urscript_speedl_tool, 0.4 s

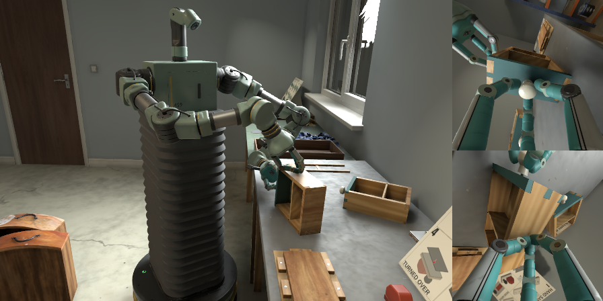R 235 375 949, 57 82 4, 82 -57 7, 0, tips 0 -1 144, 5 7 146, -5 7 146. L 210 465 1057, 26 0 -96, -68 71 -19, 26, tips 0 21 146, 19 -10 146, -18 -9 146. Base. Camera 1365, 0 31 95, 100 -1 0

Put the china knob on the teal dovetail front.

speedl(in_tool([0.000, 0.000, 0.000, 0.00, 0.00, 0.00]), a=5) # right
rq_move(188) # right
set_thumb([0.000, 0.000, 0.000]) # right
set_index([0.000, 0.000, 0.000]) # right
set_middle([0.000, 0.000, 0.000]) # right
speedl(in_tool([0.002, 0.000, 0.001, -0.01, -0.03, -1.71]), a=5) # left
rq_move(194) # left
set_thumb([0.000, 0.010, 0.001]) # left
set_index([0.012, -0.006, 0.001]) # left
set_middle([-0.013, -0.007, 0.001]) # left
set_base([0.000, 0.000, 0.000])
